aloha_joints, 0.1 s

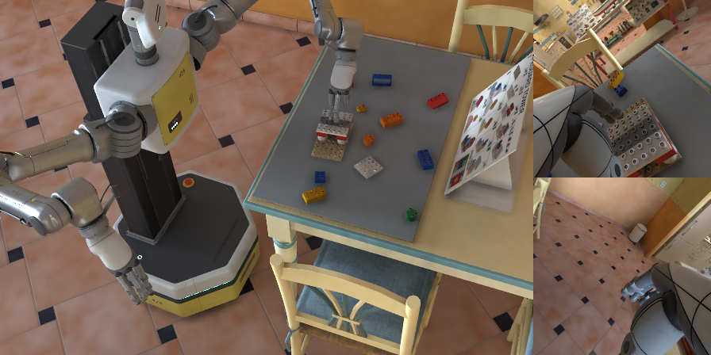R joints 82 134 -70 101 -76 70 -165, 371 -621 285, 0 0 -100, 90 -43 0, 104, tips 9 -10 133, 25 112 135, 7 113 135, -11 113 131. L joints 88 83 -82 120 123 -47 -37, 556 228 101, 5 -3 -100, -16 99 -4, 104, tips 9 10 133, 25 -110 136, 7 -113 135, -11 -43 71. Torso joints 555. Base. Camera 1070 -1174 1608, -31 55 -78, 91 41 -7
[1.542, 1.447, -1.425, 2.093, 2.151, -0.822, -0.641, 1.00, 0.009, 0.010, 0.133, 0.025, -0.110, 0.136, 0.007, -0.113, 0.135, -0.011, -0.043, 0.071, 1.437, 2.345, -1.218, 1.758, -1.328, 1.228, -2.882, 1.00, 0.009, -0.010, 0.133, 0.025, 0.112, 0.135, 0.007, 0.113, 0.135, -0.011, 0.113, 0.131, 0.555, 0.000, 0.000, 0.000]

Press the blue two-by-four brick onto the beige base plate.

[1.554, 1.433, -1.450, 2.084, 2.084, -0.773, -0.521, 0.89, 0.010, 0.004, 0.134, 0.025, -0.105, 0.136, 0.007, -0.102, 0.136, -0.011, -0.043, 0.071, 1.437, 2.344, -1.218, 1.757, -1.328, 1.227, -2.882, 1.00, 0.009, -0.010, 0.133, 0.025, 0.112, 0.135, 0.007, 0.113, 0.135, -0.011, 0.113, 0.131, 0.555, 0.000, 0.000, 0.000]
